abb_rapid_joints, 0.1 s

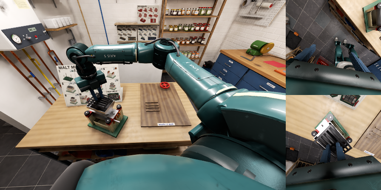R joints 96 15 -93 78 -84 90 54, 510 -36 234, 0 0 -100, 14 -99 0, 18. L joints 128 70 -94 128 120 -107 62, 298 272 368, 0 0 -100, 0 -100 0, 110. Torso joints 492. Base. Head -32 43. Camera 100 -43 565, 62 -39 -68, -53 -85 0
T_ROB_R: MoveAbsJ [96.3,15.4,-92.8,77.7,-83.8,90.2,53.8], vmax, fine, tool0;
T_ROB_R: g_MoveTo 18.4;
T_ROB_L: MoveAbsJ [128.0,70.2,-94.3,128.0,120.4,-106.5,61.9], vmax, fine, tool0;
T_ROB_L: g_MoveTo 110.0;
Set_torso [491.6];
Set_base [0.0,0.0,0.0];
Set_head [-31.9,42.9];

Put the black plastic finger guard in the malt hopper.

T_ROB_R: MoveAbsJ [95.1,14.6,-93.3,76.5,-84.8,88.9,53.8], vmax, fine, tool0;
T_ROB_R: g_MoveTo 0.3;
T_ROB_L: MoveAbsJ [128.1,70.2,-94.2,128.0,120.5,-106.5,61.9], vmax, fine, tool0;
Set_base [0.0,-0.2,0.0];
Set_head [-31.7,42.9];
